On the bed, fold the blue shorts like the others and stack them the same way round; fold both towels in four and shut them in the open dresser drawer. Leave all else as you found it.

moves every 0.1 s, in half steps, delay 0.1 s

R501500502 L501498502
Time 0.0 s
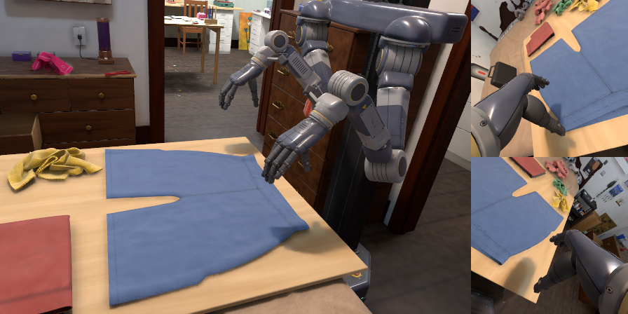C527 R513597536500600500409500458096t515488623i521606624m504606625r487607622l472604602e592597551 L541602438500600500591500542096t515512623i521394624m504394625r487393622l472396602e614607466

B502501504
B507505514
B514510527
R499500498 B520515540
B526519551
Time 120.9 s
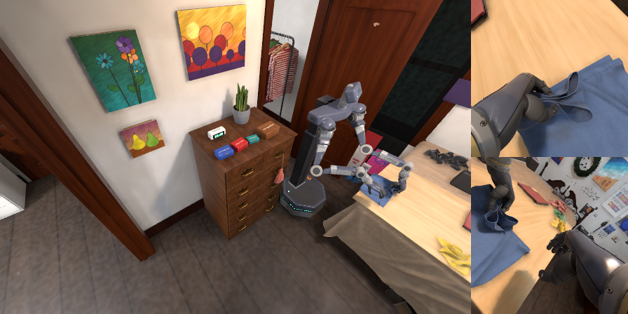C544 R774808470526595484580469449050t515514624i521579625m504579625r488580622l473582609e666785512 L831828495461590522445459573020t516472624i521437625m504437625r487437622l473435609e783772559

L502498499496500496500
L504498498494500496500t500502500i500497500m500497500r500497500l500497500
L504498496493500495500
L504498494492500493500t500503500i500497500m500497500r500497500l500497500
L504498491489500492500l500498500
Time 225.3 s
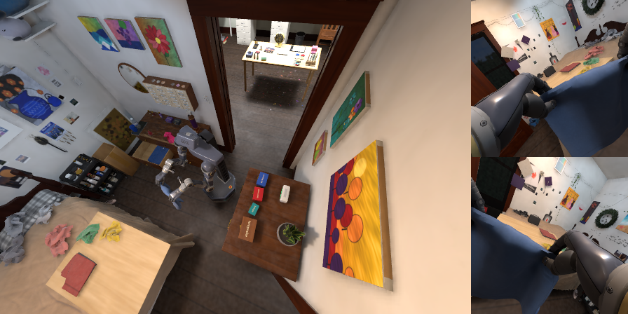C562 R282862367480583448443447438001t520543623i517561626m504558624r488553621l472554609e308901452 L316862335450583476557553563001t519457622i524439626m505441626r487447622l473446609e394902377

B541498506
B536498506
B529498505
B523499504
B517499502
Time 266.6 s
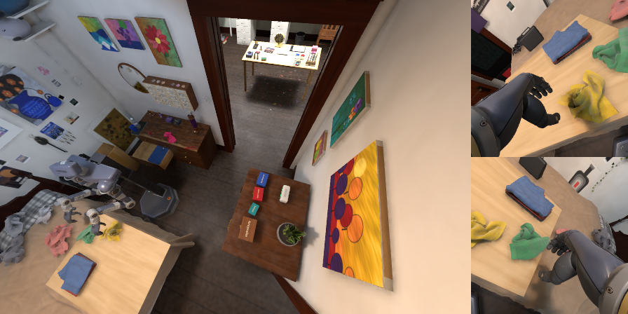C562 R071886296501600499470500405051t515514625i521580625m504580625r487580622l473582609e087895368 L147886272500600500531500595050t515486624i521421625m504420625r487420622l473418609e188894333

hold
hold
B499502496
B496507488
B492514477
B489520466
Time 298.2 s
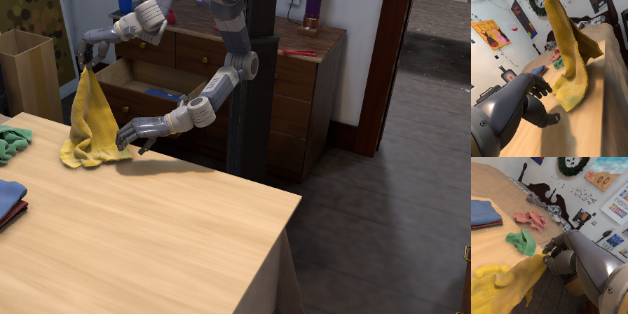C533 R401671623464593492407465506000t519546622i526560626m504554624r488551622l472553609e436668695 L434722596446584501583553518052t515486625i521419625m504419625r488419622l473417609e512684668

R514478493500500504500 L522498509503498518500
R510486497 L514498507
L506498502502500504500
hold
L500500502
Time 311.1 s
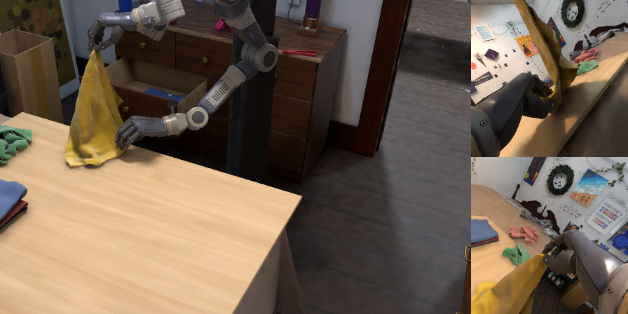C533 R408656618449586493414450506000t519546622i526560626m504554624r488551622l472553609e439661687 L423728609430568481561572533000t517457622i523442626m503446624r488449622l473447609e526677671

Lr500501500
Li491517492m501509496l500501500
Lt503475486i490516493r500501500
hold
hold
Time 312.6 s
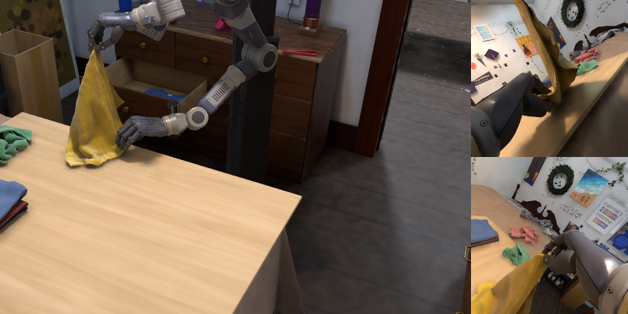C533 R408656618449586493414450506000t519546622i526560626m504554624r488551622l472553609e439661687 L423728609430568481561572533000t511451621i520443626m502445625r488450622l473448609e526677671

hold
hold
hold
hold
hold
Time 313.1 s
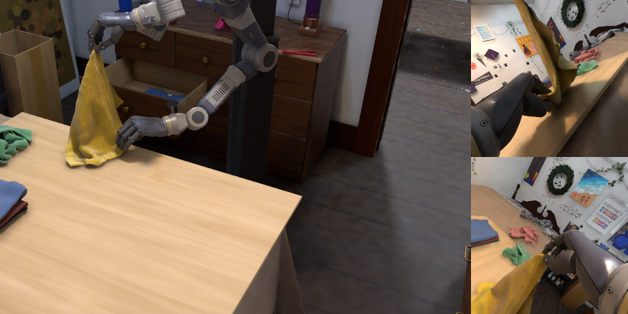C533 R408656618449586493414450506000t519546622i526560626m504554624r488551622l472553609e439661687 L423728609430568481561572533000t511451621i520443626m502445625r488450622l473448609e526677671

hold
hold
Re512504499 L498496496500502500500
R500500502498504502500 L497494490500506498500
R502502502e514504499 L495494486500508498500
R502502504498504502500e514504499 L495494486500508498500
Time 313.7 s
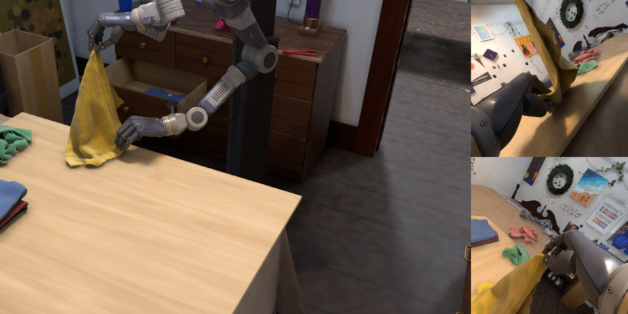C533 R408657618449586493414449508000t519546622i526560626m504554624r488551622l472553609e441662687 L422727607430569483563571531000t511451621i520443626m502445625r488450622l473448609e527678667

R500502506498506502500e514504499 L495492484500510498500
R498502506496506502500e514504499 L491488481500512498500
R498504506496506504500 L489486481500512498500
R498504508498508504500e512504501 L489484481500512498500
R495504510498508502500e514504501 L489482481500512498500i499522490
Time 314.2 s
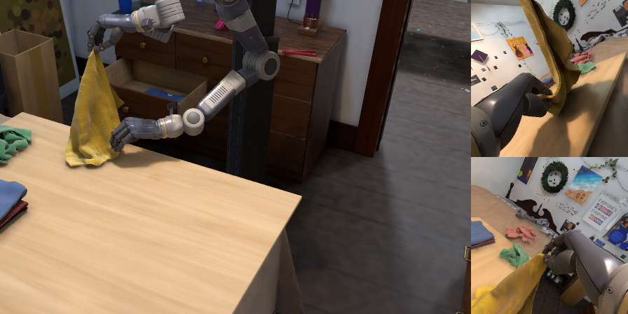C533 R408657618447585493416448513000t519546622i526560626m504554624r488551622l472553609e444663687 L420725603430570490566570526000t511451621i520443626m502445625r488450622l473448609e527680660

R495504510496508502500e512506503 L489480479498514496500e494510462
R493506512496508504500e510506503 L487478479498516496500e490512459
R493506512496510504500e508506502 L485476479500516496500
R491506514492512502500e508504502 L483474481500514496500m502511495
R489506517490514501500e510506505 L483472483500512494500
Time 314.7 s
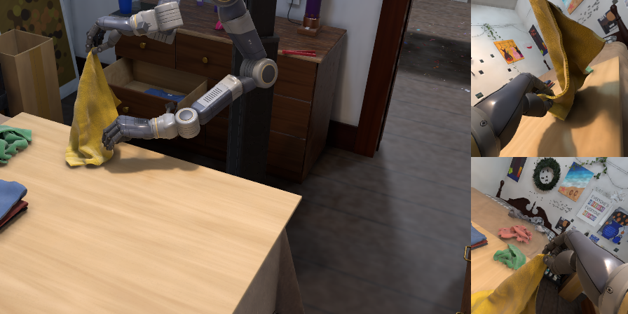C533 R405659621444583495419447523000t519547622i526560626m504554624r488551622l472553609e447665688 L416719596432573501572567515000t512451621i523444626m503444625r488450622l473448609e523684648

R483508523484518499500e514508507 L479468483499510488500
R478508529476520497500e516510507 L473462484499506484500
R472506534472522496500e515512511 L467456486499504484500
R468508542474524497500e513514511 L465454486499502482500
R463510546474524495500e517514511 L463452490499502482500
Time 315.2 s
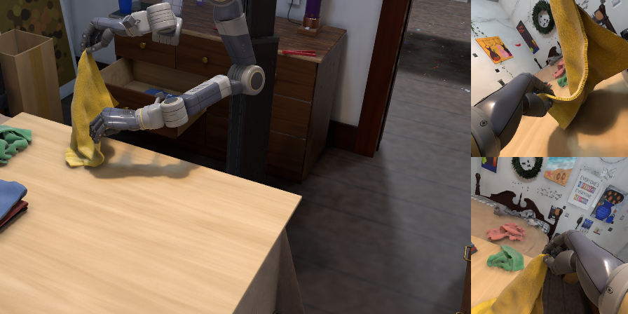C533 R399662627445583489424456547000t519547622i527559626m504554624r488551622l472553609e451668691 L408710592442581505581558509000t513451621i523444626m503444626r488450622l473448609e508688646

R463510550472524494500e519514511 L462452494499502482500
R463508550472524496500e509512513 L466454500499504480500
R465510550474524497500 L472456502499502482500
R467510548478522495500 L476456505499498488500
R471508546480518495500 L481458509498494494500
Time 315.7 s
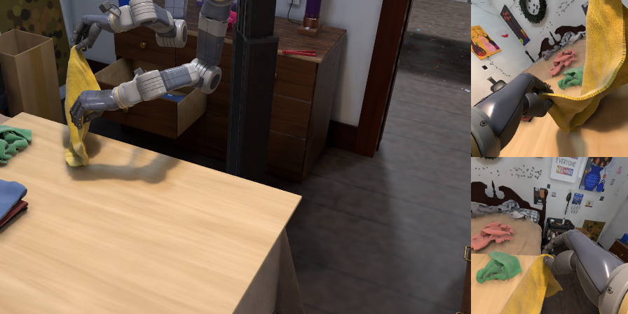C533 R388665640446582481436474572000t519547622i527559626m504555624r488551622l472553609e453672695 L399698590456590506590544508000t513451621i523444626m503444626r488450621l473448609e477687651

R473506545482516495500 L483460515498494496500
R473508545484514493500 L483462519498492498500
R473510545484514493500 L485464521498492498500
R473508545484514495500 L487466523500492498500
R475508545486514495500 L489468525500494498500
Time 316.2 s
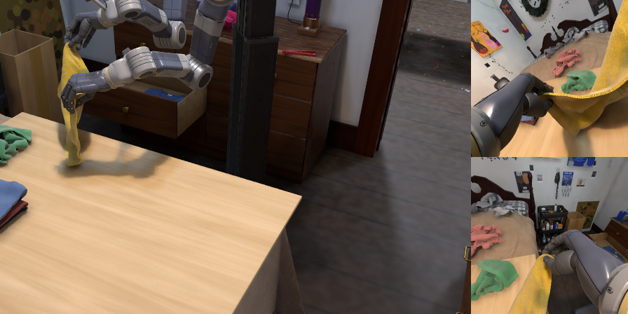C533 R381668652447581475446491584000t518547622i527559626m504555624r488551622l472553609e451675699 L394687594459591502590540514000t513451621i523444626m503444626r488450621l473448609e474686652

R478508543486512495500 L491468526500494498500
R478508543486512495500 L493470526500492498500
R480506541486512495500 L492472528498494500500
R482504539486512495500 L494474528498494500500
R482506537488510497500 L497476526500494498500
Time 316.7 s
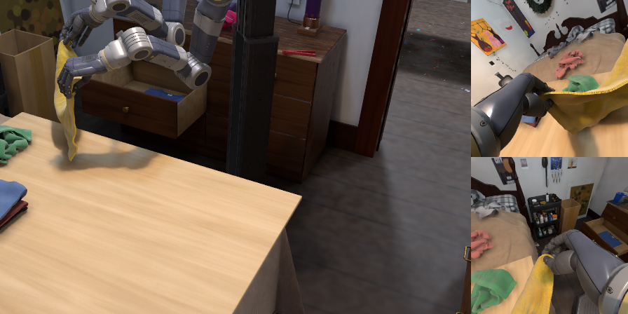C533 R375670661448580471455504589000t518547622i527559626m504555624r488551622l472553609e450677702 L392680600460592500590539519000t513451621i523444626m503444626r488450622l473448609e474686654

R484506533490508497500 L496478528500496498500
R486504531490508497500 L498480528500496498500
R488504529490508497500 L501482524500496500500
R488504527492508498500 L501482522500496500500e497498512
R491504524494508498500 L501484522500496500500e495496514
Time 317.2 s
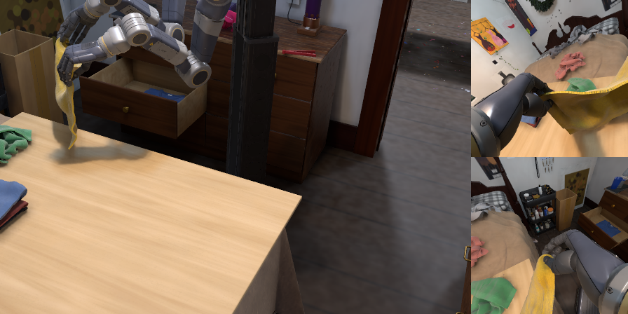C533 R369672671448578467464515592000t518547622i527559626m504555624r488551622l472553609e449678705 L391674607461592498589538524000t513451621i523444626m503444626r488450622l473448609e474686657

R493502522494506498500 L501488520e497498510
L501494512500498498500e498500504
R500500504
hold
hold
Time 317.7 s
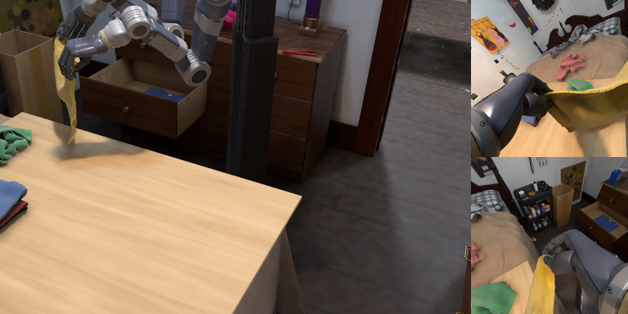C533 R368672674448578466467519593000t518547622i527559626m504555624r488551622l472553609e448679705 L391672610462593497589537526000t513451621i523444626m503444626r488450622l473448609e473685658

hold
hold
hold
hold
hold
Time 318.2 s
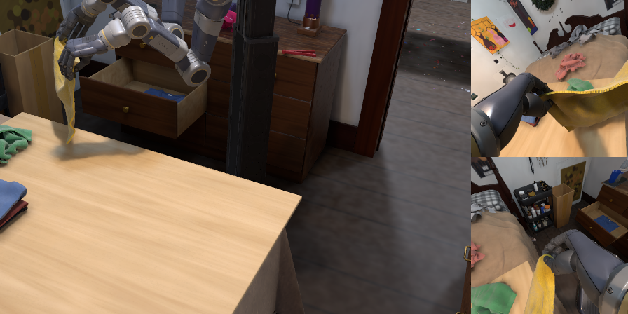C533 R368672674448578466467518593000t518547622i527559626m504555624r488551622l472553609e448679705 L391673610462593497589537525000t513451621i523444626m503444626r488450622l473448609e473685658

hold
hold
hold
hold
hold
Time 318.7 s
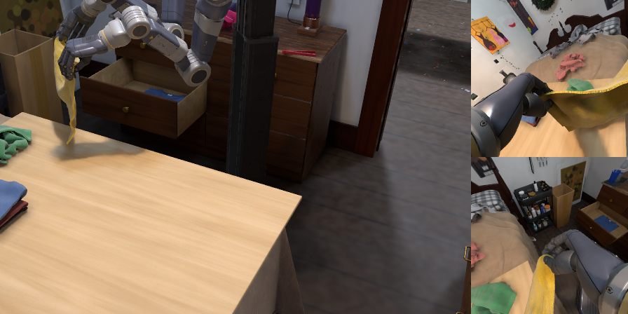C533 R368672674448578466467518593000t518547622i527559626m504555624r488551622l472553609e448679705 L391673610462593497589537525000t513451621i523444626m503444626r488450621l473448609e473685658

hold
hold
hold
R501496518t501524487i493481492 L499496516t506478488i497520491m501511495
R498494536t501521490i493483493m500493497 L498492532498498502500t505482491i497517493m501509496
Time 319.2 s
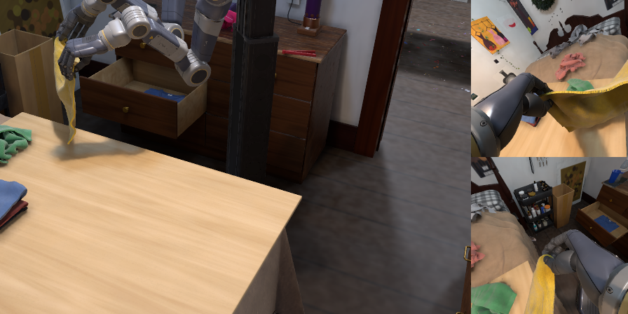C533 R368672674448578466467518593000t518547622i527559626m504555624r488551622l472553609e448679705 L391673610462593497589537525000t513451621i523444626m503444626r488450622l473448609e473685658

R497490552t501517492i495484494m500494498 L499490546498494502500t506485492i499516493
R497490560t501515493i498484494m501495498 L499488554500494500500t507487494i500515494m503508497r500501500l500501500
R496490562t501514494i499485495 L497488556500494500500t505488495
R494490562t501513494m501496498 L497490554t505489495i498513495m502507496
R495490552t501512494i498486495 L497490546500496500500t505490496m501507497
